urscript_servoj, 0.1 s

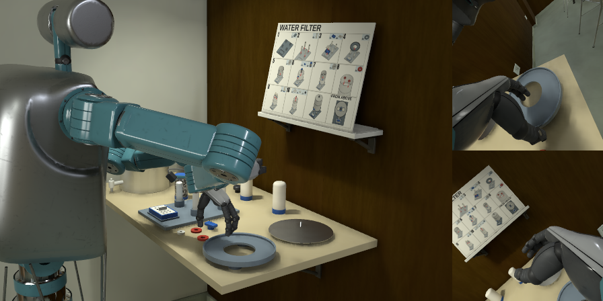R joints 91 59 -117 132 -32 -61 -162, 522 -145 253, 57 81 -14, 82 -58 -4, 36, tips 15 21 124, 23 72 125, 6 72 125. L joints 54 5 -64 90 38 -70 7, 458 -94 68, -3 5 -100, -49 87 6, 76, tips 15 -1 124, 24 -93 125, 6 -92 125. Torso joints 251. Base. Camera -273 -1287 618, 53 82 -23, 84 -54 1
servoj([1.5809, 1.0358, -2.0483, 2.3001, -0.5646, -1.0648, -2.8243]) # right
rq_move(160) # right
set_thumb([0.015, 0.021, 0.124]) # right
set_index([0.023, 0.072, 0.125]) # right
set_middle([0.006, 0.072, 0.125]) # right
servoj([0.9474, 0.0906, -1.1217, 1.5695, 0.6696, -1.2302, 0.1264]) # left
rq_move(52) # left
set_thumb([0.015, -0.001, 0.124]) # left
set_index([0.024, -0.093, 0.125]) # left
set_middle([0.006, -0.092, 0.125]) # left
set_torso([0.251])
set_base([0.000, 0.000, 0.0000])

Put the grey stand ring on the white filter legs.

rq_move(159) # right
set_thumb([0.015, 0.022, 0.124]) # right
servoj([0.9469, 0.0731, -1.1238, 1.5544, 0.6565, -1.2307, 0.1409]) # left
rq_move(51) # left
